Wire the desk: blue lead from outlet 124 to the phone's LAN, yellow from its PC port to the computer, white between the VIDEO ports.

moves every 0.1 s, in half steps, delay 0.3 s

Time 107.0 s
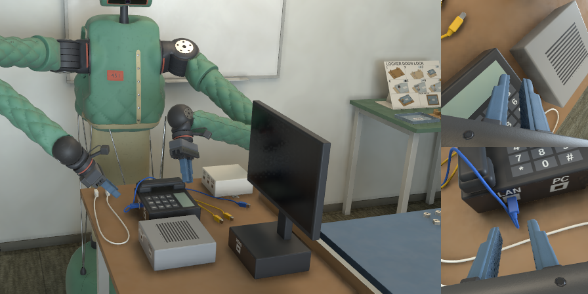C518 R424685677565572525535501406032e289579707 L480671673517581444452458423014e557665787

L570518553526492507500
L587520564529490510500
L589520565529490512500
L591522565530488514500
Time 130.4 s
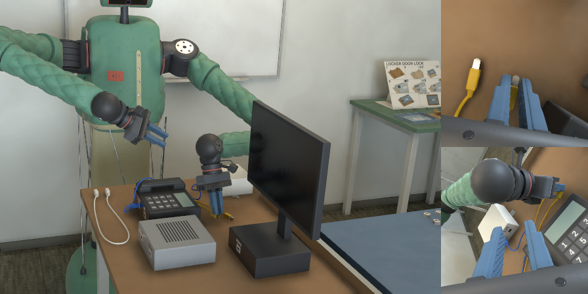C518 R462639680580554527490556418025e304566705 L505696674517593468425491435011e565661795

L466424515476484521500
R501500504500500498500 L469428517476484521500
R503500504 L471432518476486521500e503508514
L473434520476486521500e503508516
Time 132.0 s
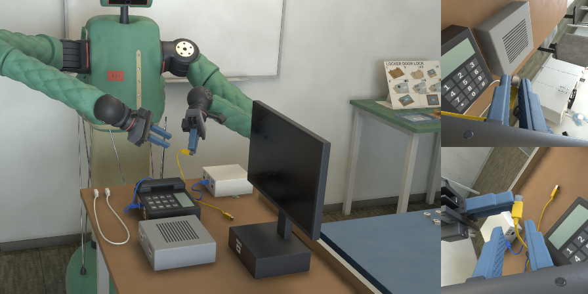C518 R464640681581551528493557418025e305570703 L482648684493558419480420444011e565672807

R496498503
hold
L496496503500498500500
R501498504500502500500
R506500507501506504500
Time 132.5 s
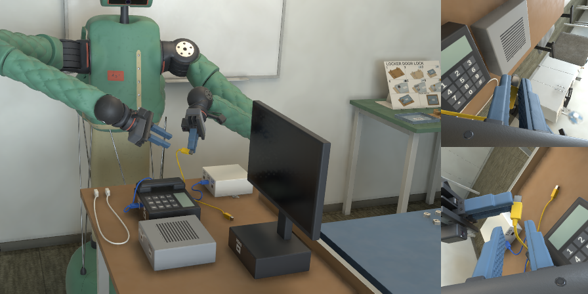C518 R465641681581551528493557418025e305570703 L482648684493557418481419445011e565673808

R512502510504512509500
R519506514505518513500
R523512514505520513500
R527518513502518512500
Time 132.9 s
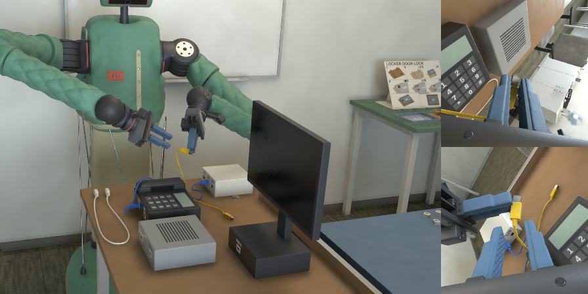C518 R465641682581552527490557419025e306569703 L481648684493557418481419445011e564673808

R529520510502516512500 L498498500
R526520507502512508500
R519516504501510506500
R511510504
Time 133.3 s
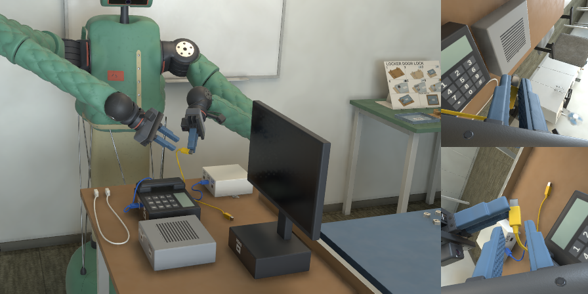C518 R471644684579558518474559423025e316557704 L482647684493557418481419445011e564673808

R505502503500502502500
hold
hold
R498496502500500500475
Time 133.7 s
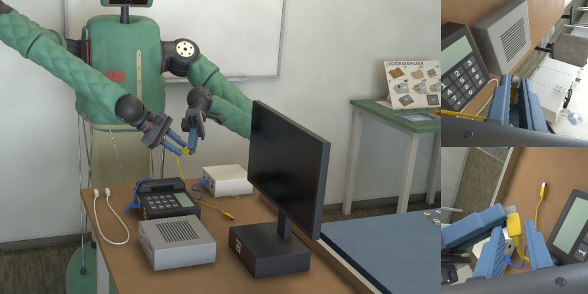C518 R476648685578562513466558426025e325552705 L482648684493557418481419445011e564673808

hold
hold
hold
hold
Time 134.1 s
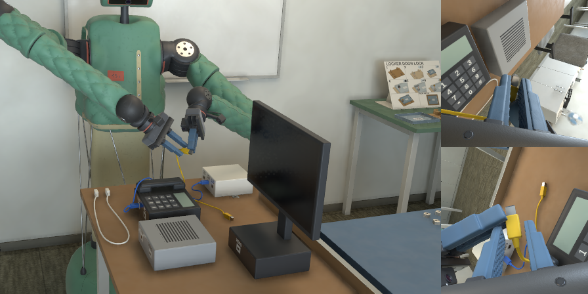C518 R476649685577562513465558426025e326551705 L481648684493557418481419445011e564673808

hold
L498496500500500500518
hold
hold
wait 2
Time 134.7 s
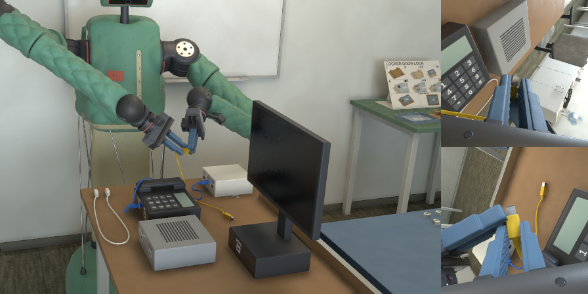C518 R476649685577562513465558427015e326551705 L482648684493557418481419445012e564673808

hold
L498494509
L497486517
L498474531
L500464549
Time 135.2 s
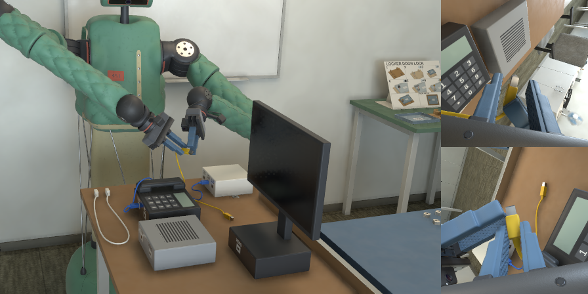C518 R476649685577562513465558426015e326551705 L482648684493557418481419445029e564673808

R488504500496496499500 L499478545502504498485e518484517
R470518502489488498500e486530491 L496508521503508495500e513490514
R454530495484482499500e471542488 L492532500503510493500
R444534485480476500500e460554486 L489542488505514493500
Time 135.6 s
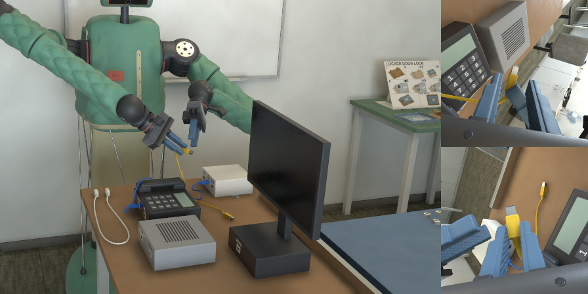C518 R476649685577562513466558426015e326551705 L482642692493557418481419445029e567671810

R438536476479474498500e456560487 L490544484506516491500
R439536472479474498500e457564489 L494542481504516491500
R440536466477474499500e459566490 L496540478505514493500
R440534459477474499500 L497538476505514493500
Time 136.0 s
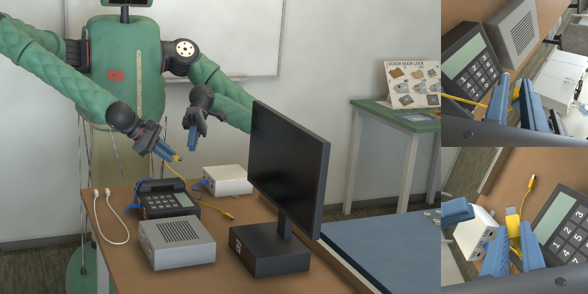C518 R466656683575564516478548415015e318557704 L481650692489560421472422444014e569670813

R442534455477474499500 L497536474505516493500
R444538456477474499500 L497536474503516493500
R446542456477474499500 L499536474503514493500
R446544458477474499500 L501538475505514493500
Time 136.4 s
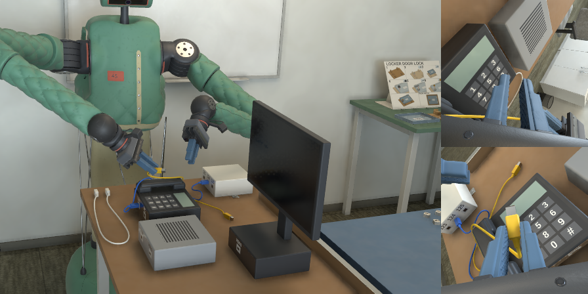C518 R453664675572566520497533406015e308569703 L480659686484564425461426445014e569671813

R449548462479474498500e488564492 L503538477503516493500
R452552465479474498500e493560493 L504536481503516493500
R458552474479476498500e495556495 L503534485503514495500
R468548484483480497500e503552493 L502530489501510496500
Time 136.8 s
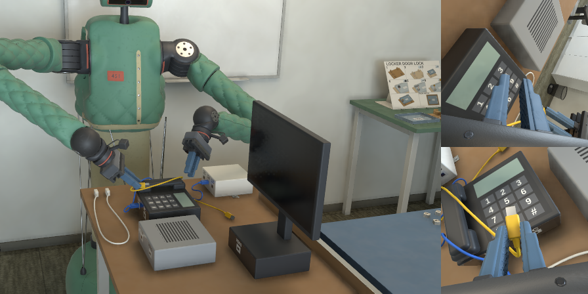C518 R441674665569569523516516403015e300581703 L481668680479567429451430448014e568671812

R476536491487486499500 L505520493501508496500
R485524497492492500500 L504510499502506498500
R491512498 L500506502
R496502501498498500500
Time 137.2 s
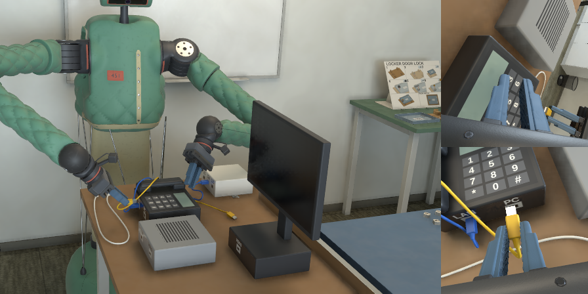C518 R433685660566571525533503406015e297590702 L481676677475569432444433452014e568670812

hold
hold
hold
hold
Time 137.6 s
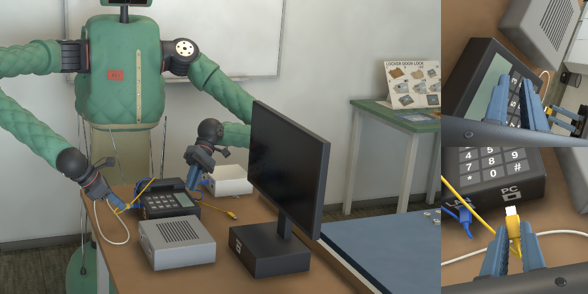C518 R432688659565572525536500407015e296593702 L482677676474570433442433453014e568670812

R507512505 L498510502
R516528507 L498522502
R522536508 L500534500
R522532508 L500538500
R516524509 L498530502e496512501
R509510506 L497518505
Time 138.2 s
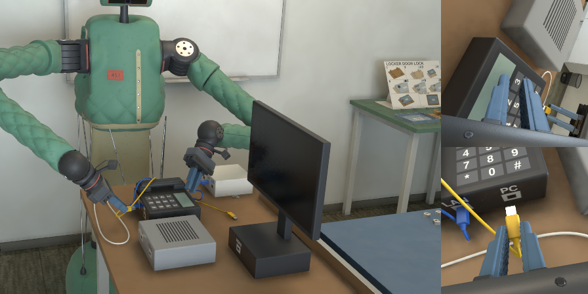C518 R433692660565572525536500407015e298595702 L482680676474570433442433453014e568671813

R503500504e519506494 L498510502
Re517506494
hold
hold
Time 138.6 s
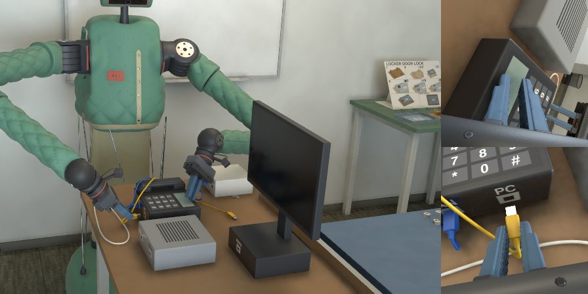C518 R437697661565572525536500407015e301599700 L482686676474569433443433453012e568673814

hold
hold
R507496505500500502500
R514496507
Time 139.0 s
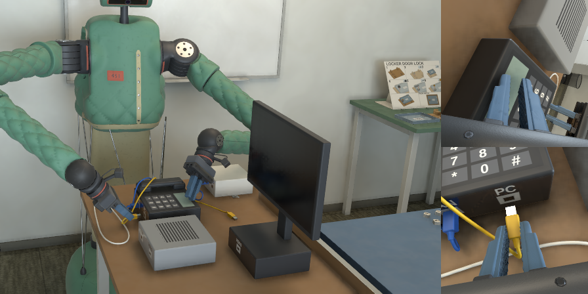C518 R437698661565572525536500407015e302598700 L482686676474569432443433454012e568673814

R516496507 L498510502
R509496506
R505496505
R505498505
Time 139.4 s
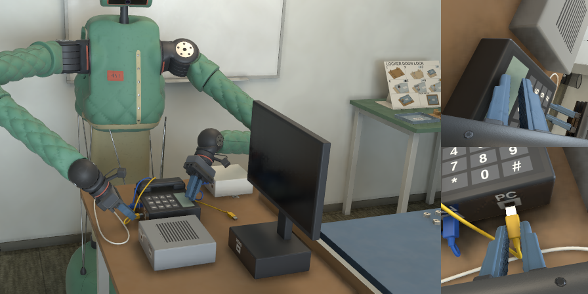C518 R439697662564572525536501407015e304597699 L482686676474569432443432454012e568673815

R509496504
R509496504
hold
hold
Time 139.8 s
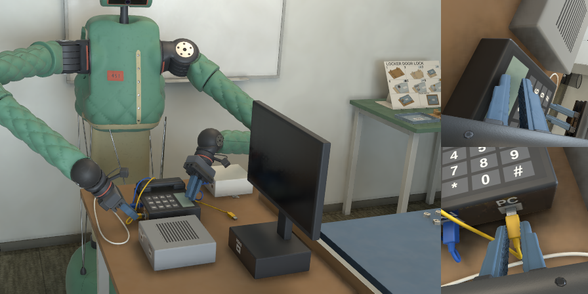C518 R441697663564573525536501407015e305597699 L482686676474569432443433454012e568673814

hold
R507496505
R511496506
R516496507
R516498507
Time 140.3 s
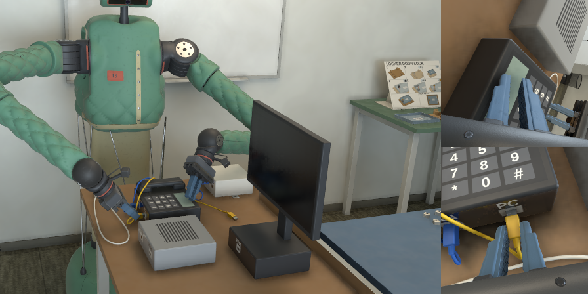C518 R441697663564573525536501407015e306597699 L482686676474569432443433454012e568673814

R518498509
R518498509
R518498509
hold
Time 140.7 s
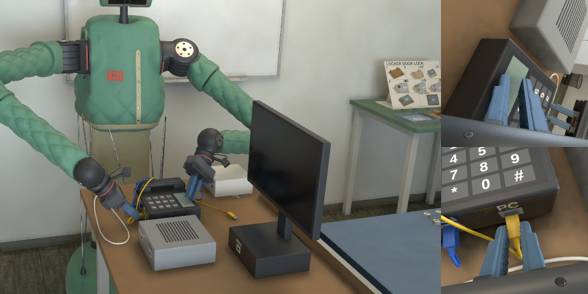C518 R442697663563573525536501407015e307596699 L482686676474569432442433454013e568673814

hold
R507498505
R503498504
R498496502
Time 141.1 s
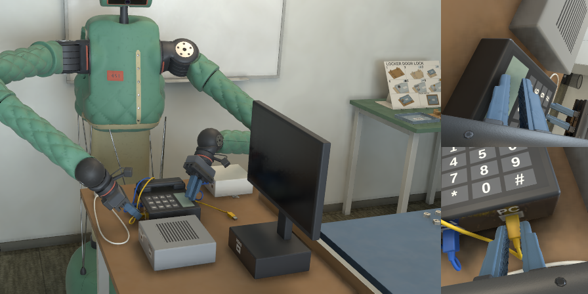C518 R443697663563573525536501407015e308596698 L482686676474569432442433453012e568673814

R496496501
hold
hold
R498496500500500500517
hold
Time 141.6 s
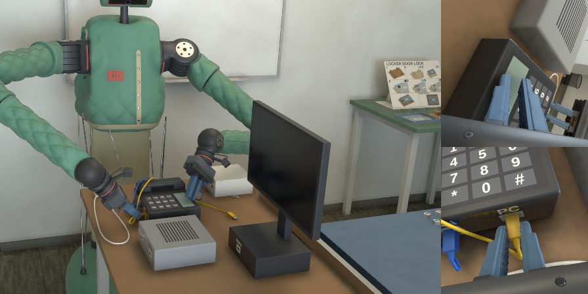C518 R443697663564573525536501407015e307597699 L482686676474569432443432454012e568673815

hold
hold
R494494499 L498504502
R487486497 L498494502
